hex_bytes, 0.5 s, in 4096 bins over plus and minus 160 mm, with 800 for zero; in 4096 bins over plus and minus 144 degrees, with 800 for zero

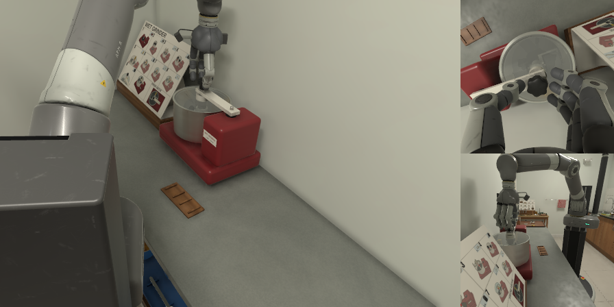R -40 419 1027, 0 100 0, -26 0 96, 47, tips 0 -36 176, 30 34 178, 0 35 178, -30 34 178. Base. Camera 691, 7 57 82, 99 -12 0

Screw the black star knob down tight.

80B7FC8058008004BAB03800800800800800800800800800800800800800800800
